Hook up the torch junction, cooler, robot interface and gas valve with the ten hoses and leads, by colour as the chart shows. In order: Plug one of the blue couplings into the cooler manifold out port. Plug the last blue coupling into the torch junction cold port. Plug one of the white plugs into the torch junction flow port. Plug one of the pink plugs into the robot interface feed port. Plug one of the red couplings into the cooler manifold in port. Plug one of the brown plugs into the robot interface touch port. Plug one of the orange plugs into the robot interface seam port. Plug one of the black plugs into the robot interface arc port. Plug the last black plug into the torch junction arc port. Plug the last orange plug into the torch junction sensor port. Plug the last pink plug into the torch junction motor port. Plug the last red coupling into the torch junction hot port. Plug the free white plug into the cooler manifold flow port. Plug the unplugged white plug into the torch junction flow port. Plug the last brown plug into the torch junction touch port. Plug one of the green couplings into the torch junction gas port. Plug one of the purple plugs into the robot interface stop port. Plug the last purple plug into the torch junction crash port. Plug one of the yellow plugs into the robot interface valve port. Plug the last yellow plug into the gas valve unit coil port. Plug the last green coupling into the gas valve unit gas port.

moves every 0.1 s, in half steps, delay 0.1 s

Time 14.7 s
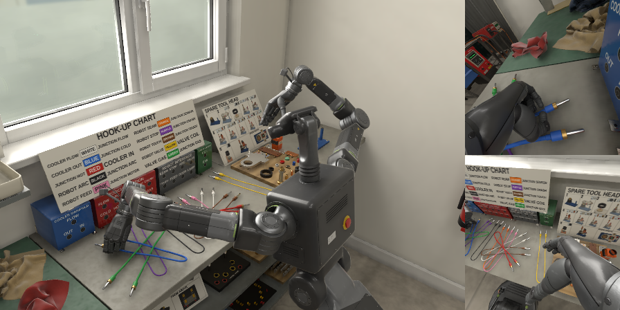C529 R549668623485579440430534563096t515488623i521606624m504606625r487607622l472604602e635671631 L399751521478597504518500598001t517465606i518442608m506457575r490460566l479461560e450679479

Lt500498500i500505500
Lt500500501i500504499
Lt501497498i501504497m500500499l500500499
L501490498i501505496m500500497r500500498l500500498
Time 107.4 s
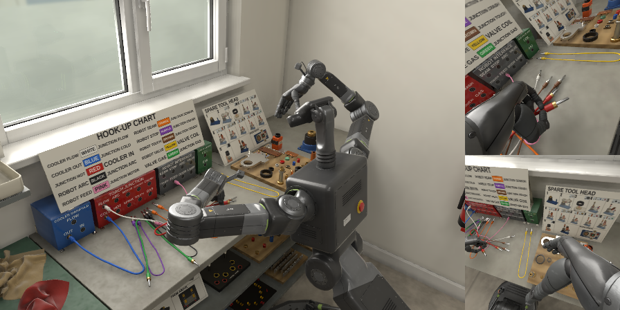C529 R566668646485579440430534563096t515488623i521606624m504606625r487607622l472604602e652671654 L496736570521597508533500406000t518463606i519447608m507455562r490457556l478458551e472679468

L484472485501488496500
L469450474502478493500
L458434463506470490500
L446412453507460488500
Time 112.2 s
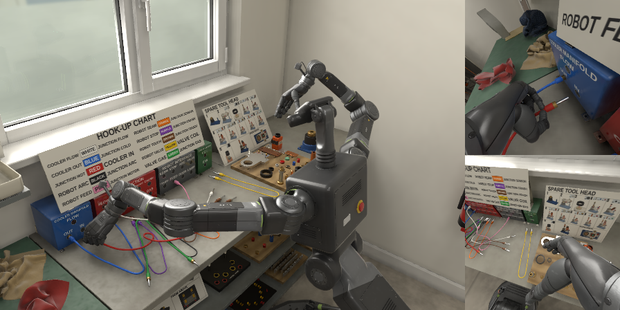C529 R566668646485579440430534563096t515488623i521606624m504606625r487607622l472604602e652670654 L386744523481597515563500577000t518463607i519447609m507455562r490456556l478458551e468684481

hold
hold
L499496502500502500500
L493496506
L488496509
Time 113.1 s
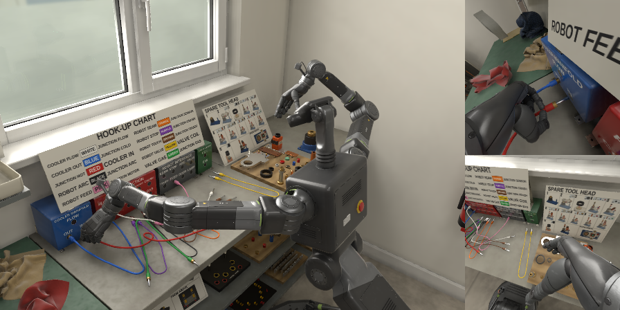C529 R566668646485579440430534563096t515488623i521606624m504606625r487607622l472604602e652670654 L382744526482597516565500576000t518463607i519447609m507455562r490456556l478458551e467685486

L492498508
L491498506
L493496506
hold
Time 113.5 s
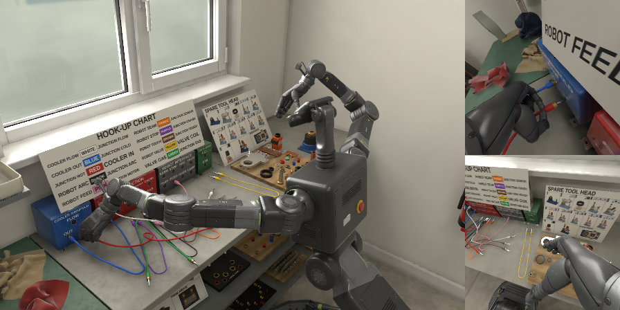C529 R566668646485579440430534563096t515488623i521606624m504606625r487607622l472604602e652670654 L380744528482597516565500576000t518463607i519447609m507455562r490456556l478458551e467686489

hold
Lt502483490i504516489
Lt502486492i503514491
hold
L500498500500500502500
L497496503
L493496506502500501500t502485491i503515490
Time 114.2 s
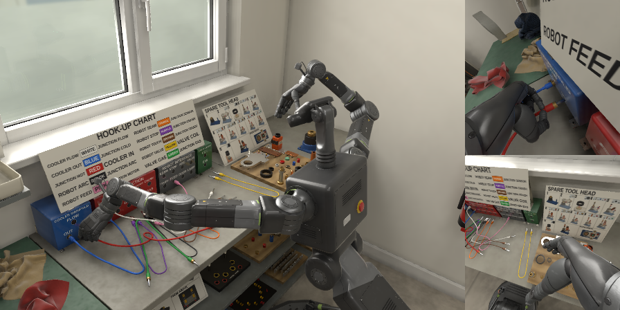C529 R566668646485579440430534563096t515488623i521606624m504606625r487607622l472604602e652670654 L380744528481597516565500576000t517463607i519447609m507455562r490456556l478458551e467686490

L490494511502500501500t502482488i504517487
L489496513503500503500t503480487i505519485
L486496518t504477484i505521482
L489498515t504475482i506523480
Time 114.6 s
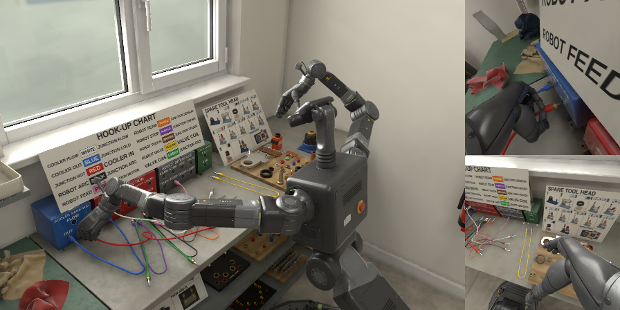C529 R566668646485579441430534563096t515488623i521606624m504606625r487607622l472604602e652670654 L378744529480597517565500576000t517463607i519447609m507455562r490456556l478458551e466686492

L490494517t505473480i507525478
L488496517
hold
hold
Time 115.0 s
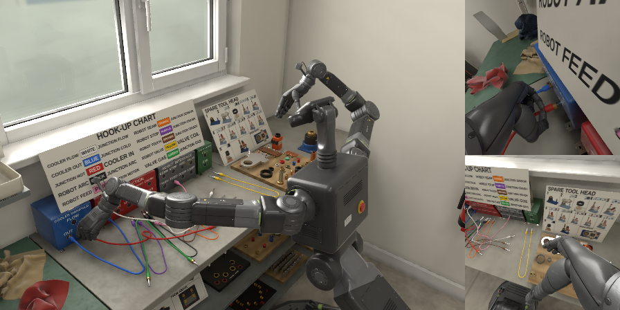C529 R566668645485579441430534563096t515488623i521606624m504606625r487607622l472604602e652670654 L378744529480597516564500577000t517463607i519447609m507455562r490456556l478458551e466687494

hold
L491498513502496501500
L493498512502490501500
hold
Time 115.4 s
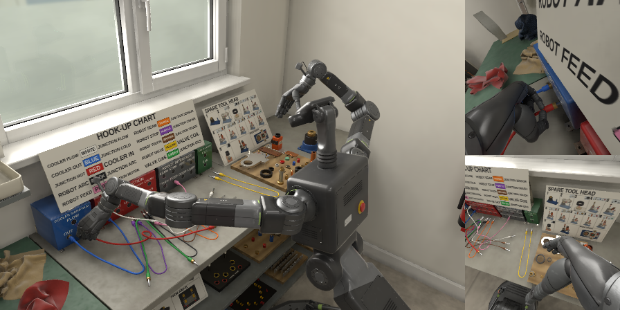C529 R566668645485579441430534563096t515488623i521606624m504606625r487607622l472604602e652670654 L378744530480597516563500577000t517462607i519447609m507455562r490456556l478458551e466687495

L490496511
L491498506
L495498503
hold
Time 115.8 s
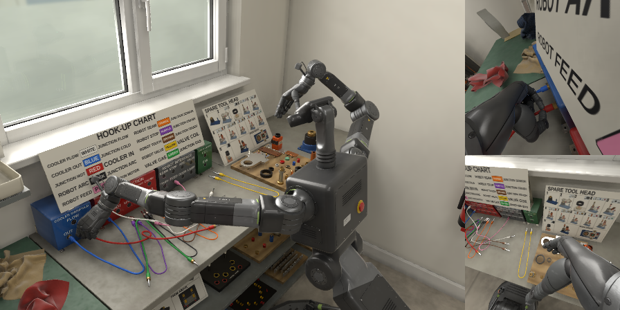C529 R566668646485579440430534563096t515488623i521606624m504606625r487607622l472604602e652670654 L376744531479596516561500579000t517462607i519447609m507455562r490456556l478458551e466687497

L497500503
hold
L499498502
hold
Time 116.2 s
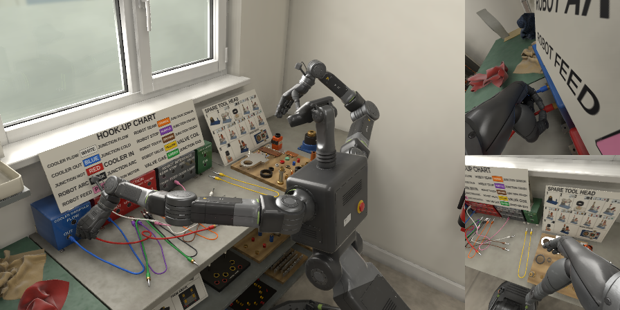C529 R566668646485579440430534563096t515488623i521606624m504606625r487607622l472604602e652670654 L376744531479596516561500579000t517462607i519447609m507455562r490456556l478458551e466687497

hold
hold
L493498506
L490498509
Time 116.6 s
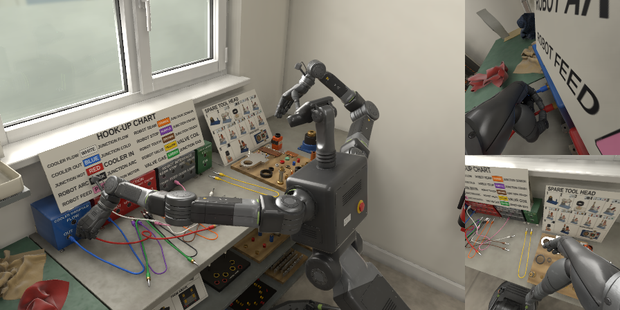C529 R566668646485579440430534563096t515488623i521606624m504606625r487607622l472604602e652670654 L376744531479596516561500579000t517462607i519447609m507455562r490456556l478458551e466687497

L486498510
L488498509
L493498506
L496500501
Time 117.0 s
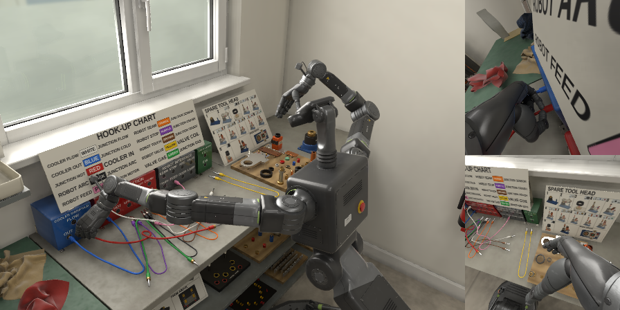C529 R566668646485579441430534563096t515488623i521606624m504606625r487607622l472604602e652670654 L376744531479596516561500580000t516462607i519447609m507455562r490456556l478458551e466688500

L500500498
L505500495
L505500495
hold
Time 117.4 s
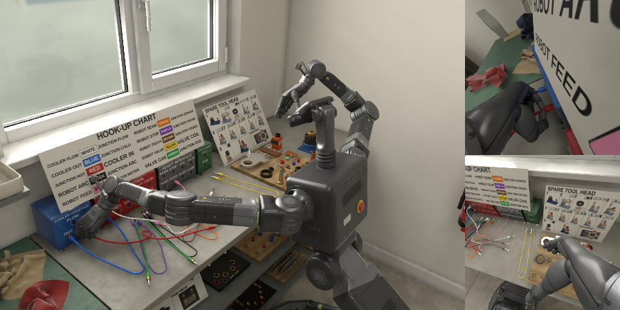C529 R566668646485579440430534563096t515488623i521606624m504606625r487607622l472604602e652670654 L376744532478596517561500579000t517462607i519447609m507455562r490456556l478458551e466687498

hold
hold
L501498498t505476482i506523480m500500501r500501501l500501501
L500498500500500500500t503487491i503511490m500500502r500502504l501502502
Lt501501498i500496497m500501507r500503507l501501505
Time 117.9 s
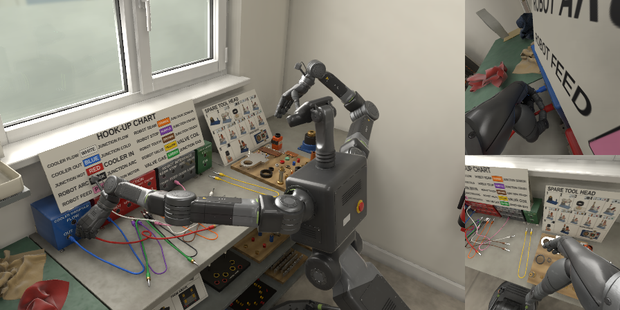C529 R566668646485579440430534563096t515488623i521606624m504606625r487607622l472604602e652670654 L376744532479596516561500579000t517462607i519447609m507455563r490457556l478458551e466687497

Lt501508501i499490499m500501510r500502508l501502505
Lt501509501i499489499
L501496498t501509502m499500505r500501503l500500502
L502488500t500504500i499497501r500500502l500500502
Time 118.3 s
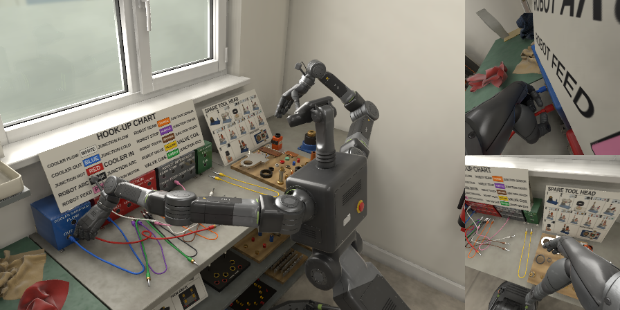C529 R566668646485579440430534563096t515488623i521606624m504606625r487607622l472604602e652670654 L376744531479596516561500579008t518469607i518437607m507456572r490460565l479461557e466687498

L503476497500502500500t500500499m500500501
L510456491500506500500t500498499i500501500m500500501l500500502
L521440485500512500500e506460449
L537424481500522500500l500500501
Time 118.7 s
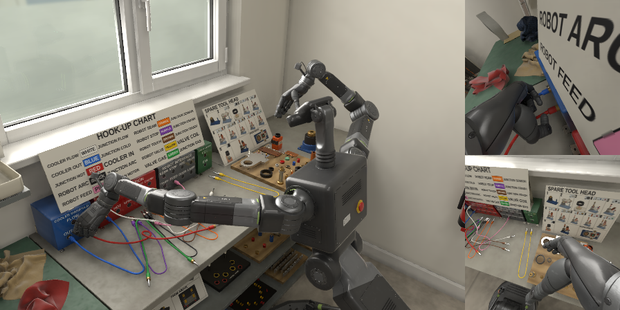C529 R566668646485579440430534563096t515488623i521606624m504606625r487607622l472604602e652671654 L377738531479596517563500578009t518471606i518435608m506457574r490460566l478460559e466685495

L554420483500528500500i500501500
L571430497500536498500
L586448516500540498500
L598470540500544498500
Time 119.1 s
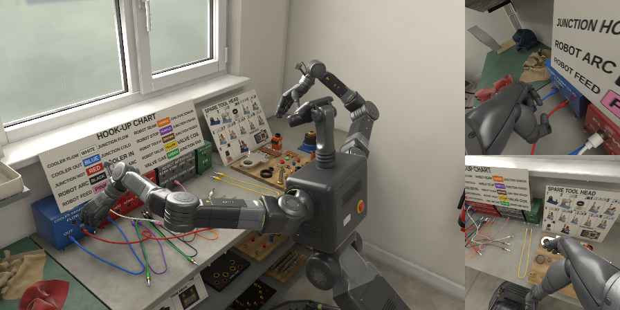C529 R566668646485579440430534563096t515488623i521606624m504606625r487607622l472604602e652670654 L388725529483596520577500564008t518470606i518436608m506457574r490460566l478461559e469677478

L607486561500544498500
L610494572500544498500
L613498576498544499500
L613496576500544498500e507492494
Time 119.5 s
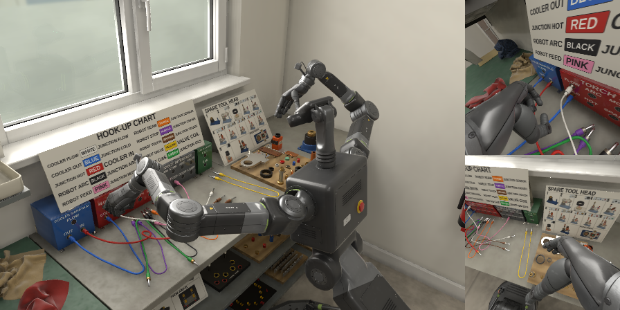C529 R566668646485579440430534563096t515488623i521606624m504606625r487607622l472604602e652670654 L409722541490597524592501539008t518470606i518436608m506457574r490460566l478461559e473676468

L613498576500544498500e503488503
L613498576500544498500
L613502578498544499500
L611496578500544498500
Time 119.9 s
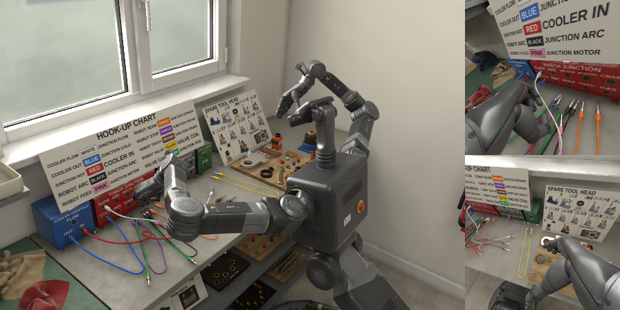C529 R566668646485579440430534563096t515488623i521606624m504606625r487607622l472604602e652670654 L431722555497597524599501510008t518470606i518436608m506457574r490460566l478461559e473675468

L611498576500544498500
L612498574500544500500e493482541
L612498574500542500500
L610502572500542500500
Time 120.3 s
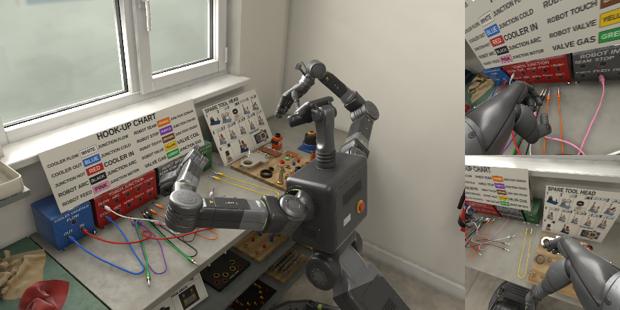C529 R566668646485579440430534563096t515488623i521606624m504606625r487607622l472604602e652670654 L450722569503597524599500485008t518470606i518436608m506457574r490460566l478461559e471673474

L608506571500542498500
L602520566500542498500
L596528557500540500500e494496559
L581538546500534500500
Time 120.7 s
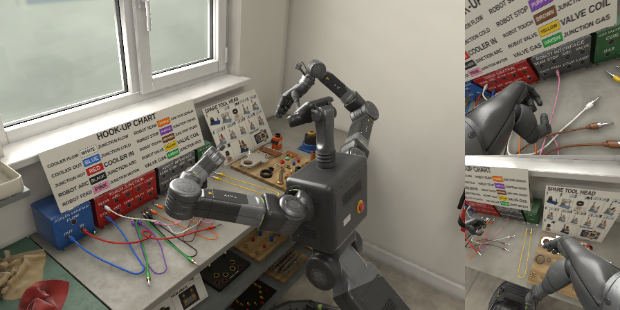C529 R566668646485579440430534563096t515488623i521606624m504606625r487607622l472604602e652671654 L473725584511597521589500455008t518470606i518436608m506457574r490460566l478461559e470671485

L566538536500528500500
L545532524500520500500
L528520514500514500500
L514510505
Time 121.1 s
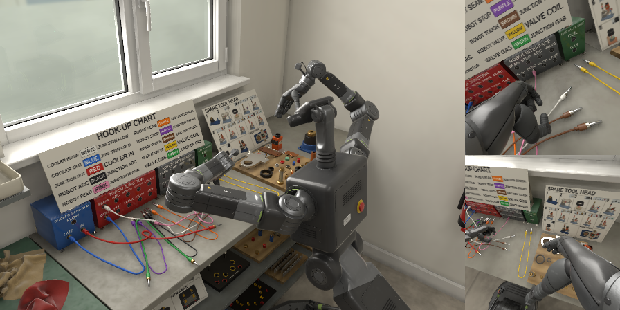C529 R566668646485579440430534563096t515488623i521606624m504606625r487607622l472604602e652671654 L485732591513598518580500440008t518470606i518436608m506457574r490460566l478461559e469672494

L506504501
hold
L501498498
hold
L501498498500502500500
hold
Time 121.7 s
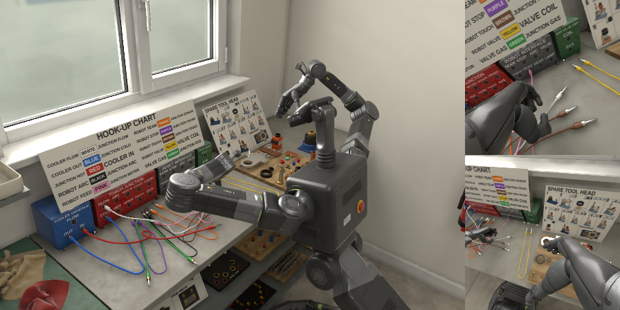C529 R566668646485579440430534563096t515488623i521606624m504606625r487607622l472604602e652671654 L487733592514597517579500438008t518470606i518436608m506457574r490460566l478461559e468672496

L499498496
hold
L502504500
L505514503
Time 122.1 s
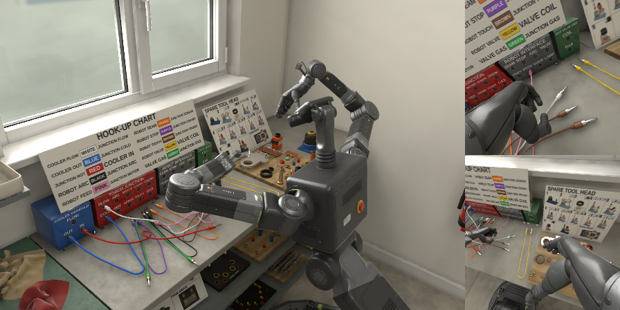C529 R566668646485579440430534563096t515488623i521606624m504606625r487607622l472604602e652671654 L487733592514598517578500437008t518470606i518436608m506457574r490460566l478461559e468673495

L510532506
L515550511502498500500
L517558512
L515558511
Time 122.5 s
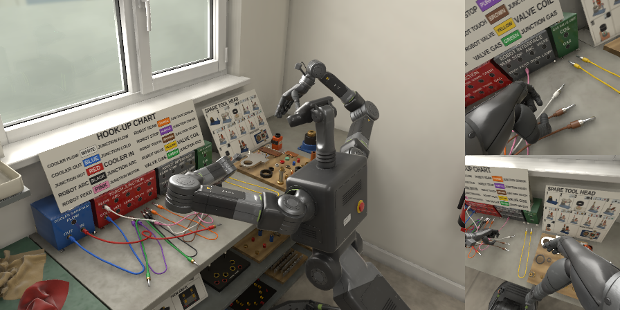C529 R566668646485579440430534563096t515488623i521606624m504606625r487607622l472604602e652671654 L488739593514597517578500438008t518470606i518436608m506457574r490460566l478461559e468676499

L508548506e500522525
L504538501
L501526498
L501518498
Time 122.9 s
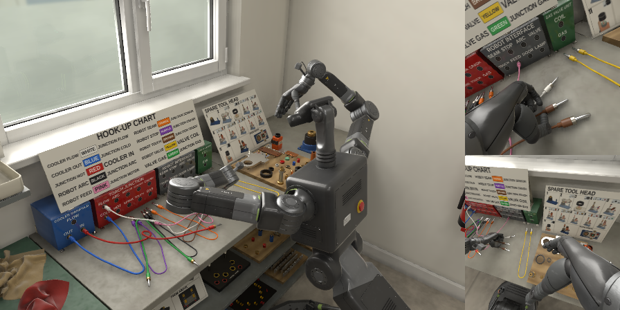C529 R566668646485579440430534563096t515488623i521606624m504606625r487607622l472604602e652670654 L490749595514597518579500438008t518470606i518436608m506457574r490460566l478461559e467680503

L500510498
hold
hold
Lt499500500
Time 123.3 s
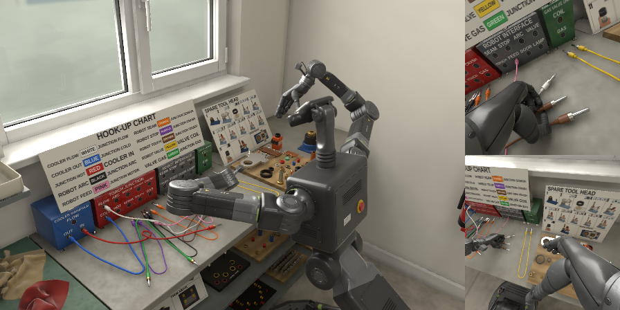C529 R566668646485579440430534563096t515488623i521606624m504606625r487607622l472604602e652670654 L490752595514597518579500438008t518470606i518436608m506457574r490460566l478461559e467682504

hold
hold
hold
L500494498t500495500i501505500
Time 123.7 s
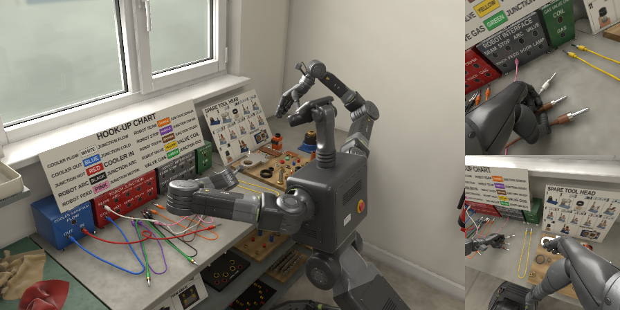C529 R566668646485579440430534563096t515488623i521606624m504606625r487607622l472604602e652670654 L490752595514597518579500438008t517470606i518436608m506457574r490460566l478461559e467682504

L500490498
Li500505500
Li500505500
Lt500499500i500505500
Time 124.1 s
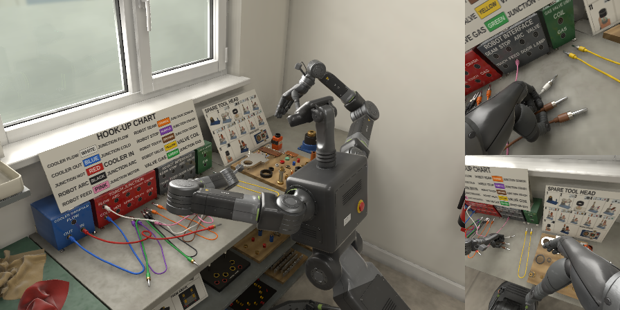C529 R566668646485579440430534563096t515488623i521606624m504606625r487607622l472604602e652670654 L490751595514597518579500438002t517466606i519440608m506457574r490460566l478461559e467682503

Lt500499500i501505500
Lt500498500i501505500
L501496498t500502500i501505499
L501488498t501497498i501504497m500500499r500500499
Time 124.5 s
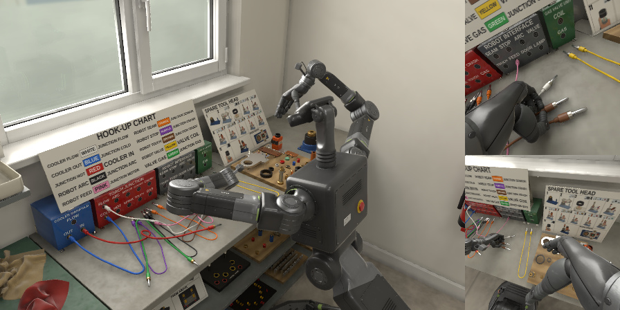C529 R566668646485579440430534563096t515488623i521606624m504606625r487607622l472604602e652670654 L490751595514597518579500438000t517464607i519446609m506457574r490460566l478461559e467682503

L499474496t501495497i501504497m500500498r500500498l501500499
L496452493i500503498l501500498
L493434489t500494498i500505498m500500498r500500498
L493434487t500494497i500505497m500500498r500500498
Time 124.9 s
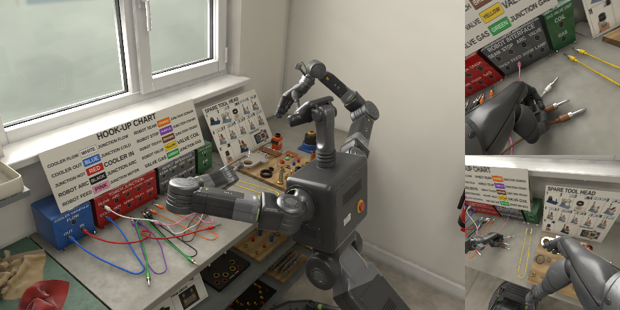C529 R566668646485579440430534563096t515488623i521606624m504606625r487607622l472604602e652670654 L490746595514597518579500438000t518465606i519447608m506456573r490460565l479461558e467679502

L493444489t500493497i501506496l500500499
L496466493t501492496i502507495m500500498
hold
Lt501491495i502509495r500499499l500500499
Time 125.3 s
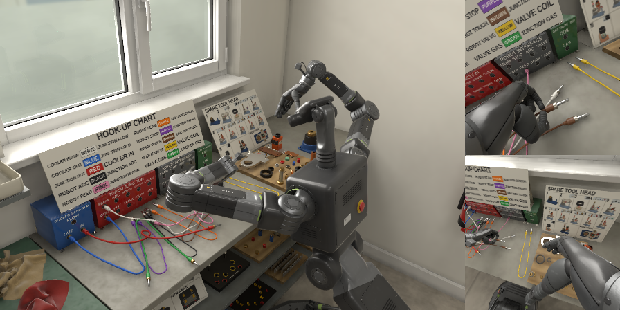C529 R566668646485579440430534563096t515488623i521606624m504606625r487607622l472604602e652670654 L489736593514597518579500438000t517464606i519447608m506456571r490460563l479460557e468674498

hold
Lt501490494i500510494m500500499r500499498
hold
Lt502488494i499511493
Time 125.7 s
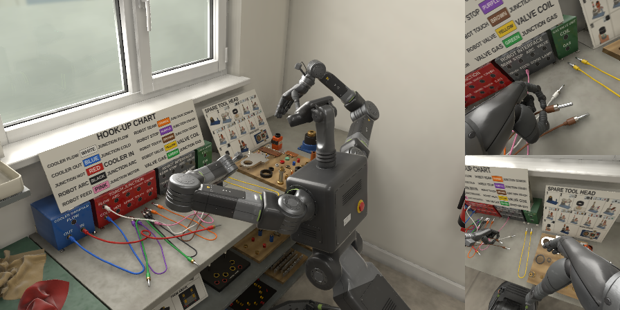C529 R566668646485579440430534563096t515488623i521606624m504606625r487607622l472604602e652670654 L489735593514597518579500438000t517464606i522447609m506456569r490459562l479460556e468674498

hold
Lt502487493i503512492m500500499l500499499
hold
Lt502485492i503513491r500500499
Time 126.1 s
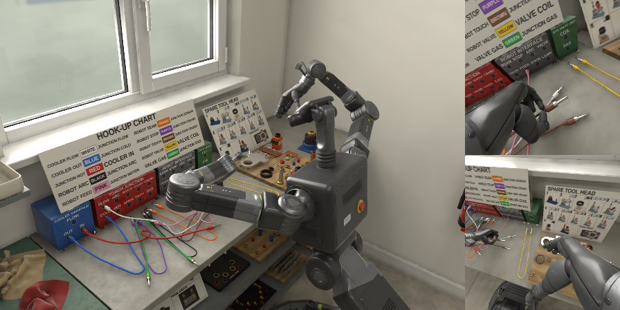C529 R566668646485579440430534563096t515488623i521606624m504606625r487607622l472604602e652670654 L489736593514597518579500438000t517464607i519447609m506456569r490459561l479460556e468674498

Lt502485491i503514490
hold
Lt502484491i503515489m500500499l501500499
Lt502483490i503516488r500500499
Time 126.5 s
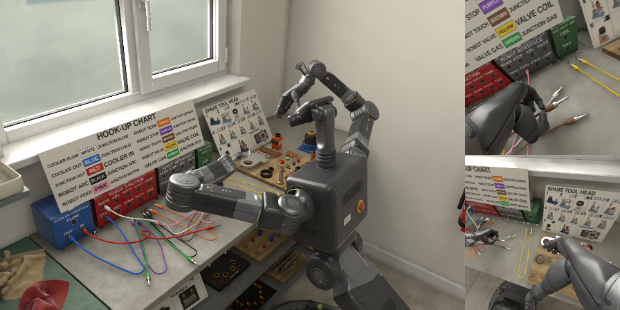C529 R566668646485579440430534563096t515488623i521606624m504606625r487607622l472604602e652670654 L489736593514597518579500438000t517464607i519446609m506456568r490459560l478460555e468674498

hold
L500498498500498500500t503482489
L496496499500494500500i504517487m500499499
L492496500500488500500
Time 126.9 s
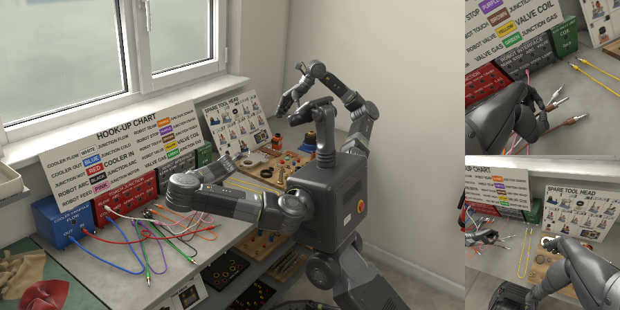C529 R566668646485579440430534563096t515488623i521606624m504606625r487607622l472604602e652670654 L489736593514597518579500438000t517464607i519446609m506456567r490459559l479460554e468674498

L484496500500476500500t503481488i504518486r499499499l500500499
L476496502500466500500e505490528
L468494504500454500500t503480487i504519485m500500499
L463492507500446500500t504479486i505519484
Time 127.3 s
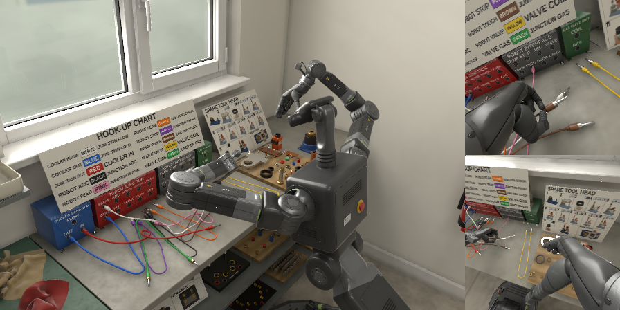C529 R566668646485579440430534563096t515488623i521606624m504606625r487607622l472604602e652670654 L486735594512597520587500450000t517464607i519446609m506455566r490458559l479459553e468673501

L461492507500442500500
L460492505500442502500t504478485i505520483r500500499l500499499
L458492506500442502500
L458492506500442500500t503477484i505521482m500500499
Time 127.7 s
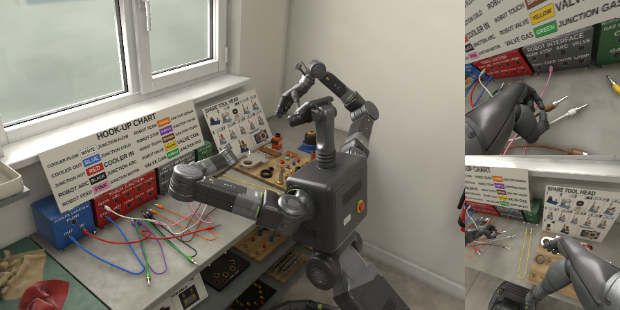C529 R566668646485579440430534563096t515488623i521606624m504606625r487607622l472604602e652670654 L478734596504597523599500485000t517464607i519446609m506456565r490458558l478459553e470672510

L459494508500442500500
L461494507500442500500t504476483i506522481r500499499
L461494507500442502500
L461494507502442501500t504475482i506523480
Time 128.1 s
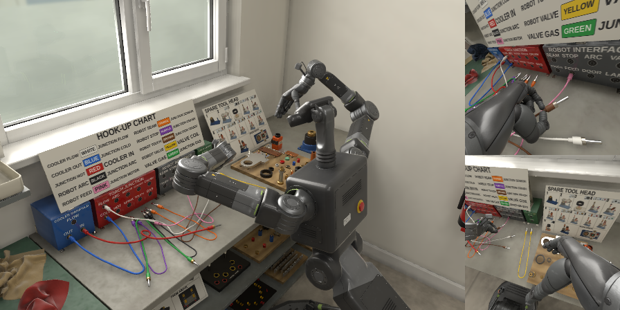C529 R566668646485579440430534563096t515488623i521606624m504606625r487607622l472604602e652670654 L469733598495597522597499525000t517464607i519446609m506456564r490458558l478459552e472672519

L458500506502444501500
L456508504500448500500t504474481i506524479m500500499r500500499l500500499
L455520502500454500500e515518544
L455532501500458500500t505473479i507524478e516514539
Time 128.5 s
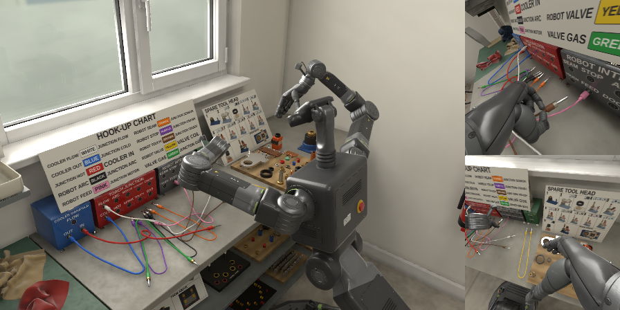C529 R566668646485579440430534563096t515488623i521606624m504606625r487607622l472604602e652670654 L461734599486597519581500559000t517464607i519447609m506456564r490457557l478459552e475674528

L458538498500466502500e515512536
L462536497500474502500e513512528
L474528496500482502500t504474481i506523480m500499499r500499499
L483518496502488500500t503478485i505520484m500499498l500499499
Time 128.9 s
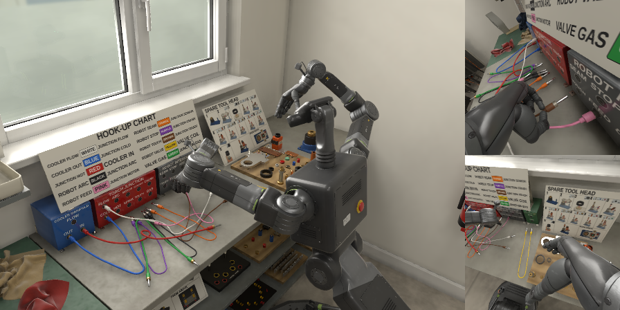C529 R566668646485579440430534563096t515488623i521606624m504606625r487607622l472604602e652670654 L452741599482597515564500577000t517464608i519447609m506456563r490457556l478459551e477677535

L491510496t503482488i504516487r500499498l500499498
Lt502486491i503513491l500499499
hold
L500498498r500500501l501500501
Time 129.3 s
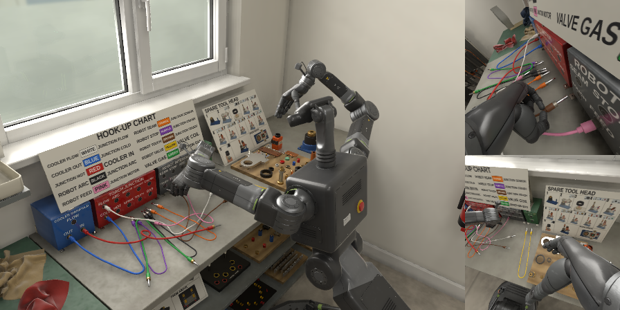C529 R566668646485579440430534563096t515488623i521606624m504606625r487607622l472604602e652670654 L450744599481597515560499580000t517464607i519447609m507455561r490456555l477458550e478679536

hold
hold
hold
hold
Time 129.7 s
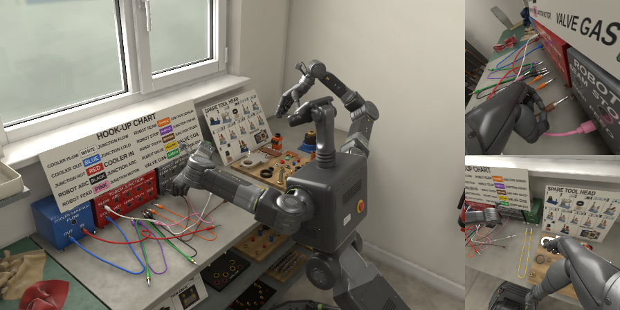C529 R566668646485579440430534563096t515488623i521606624m504606625r487607622l472604602e652670654 L450744599481597515560499580000t517464607i519447609m507455561r490456556l478458550e478679536

hold
hold
hold
hold
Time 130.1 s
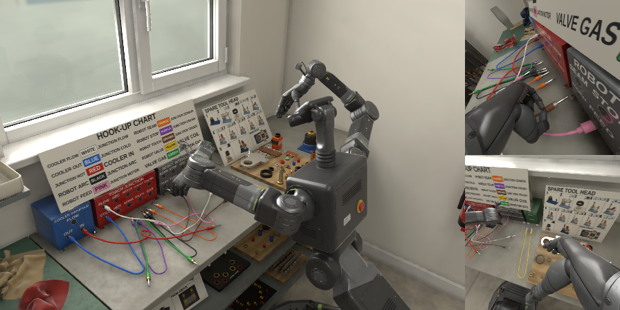C529 R566668646485579440430534563096t515488623i521606624m504606625r487607622l472604602e652670654 L450744599481597515560499580000t517464607i519447609m507455561r490456556l478458551e478679536

hold
hold
hold
hold
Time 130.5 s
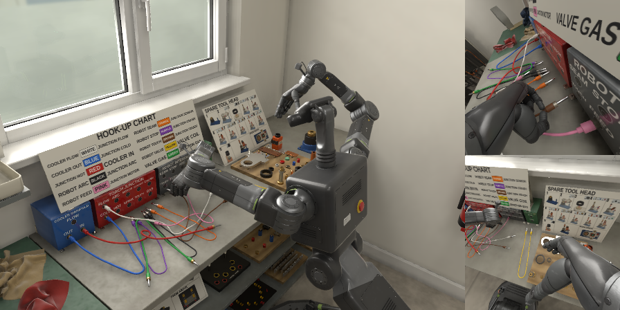C529 R566668646485579440430534563096t515488623i521606624m504606625r487607622l472604602e652670654 L450744599481597515560499580000t517464607i519447609m507455561r490456556l478458551e478679536

hold
hold
hold
L498496499500506502500
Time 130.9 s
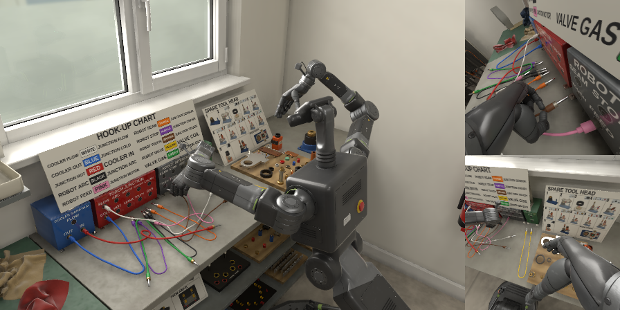C529 R566668646485579440430534563096t515488623i521606624m504606625r487607622l472604602e652670654 L450744599481597515560499580000t517464607i519447609m507455561r490456556l478458551e478679536

L492496502500512502500
L487494505500518502500
L485494508502522501500
L485494508503518503500
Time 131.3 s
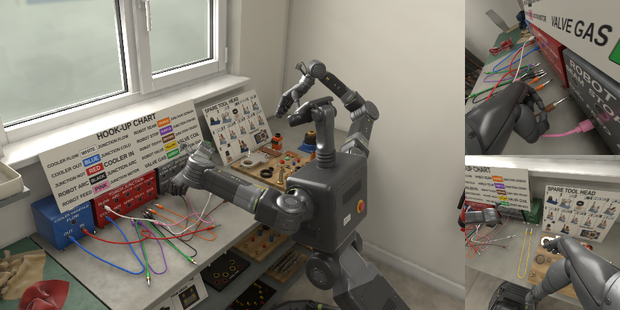C529 R566668646485579440430534563096t515488623i521606624m504606625r487607622l472604602e652670654 L448743600481597516565500576000t517464607i519447609m507455561r490456556l478458551e477678535

L485496508502512501500
L486498510
L488498509
L490498509
